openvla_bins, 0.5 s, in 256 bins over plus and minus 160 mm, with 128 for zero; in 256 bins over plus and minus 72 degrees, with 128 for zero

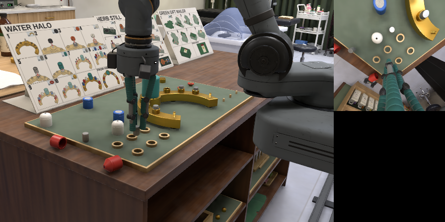R -77 34 906, -5 94 34, 54 -26 80, 16. Base. Camera 426, 4 -94 -35

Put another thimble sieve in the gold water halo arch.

136 77 204 128 128 128 23 128 128 128
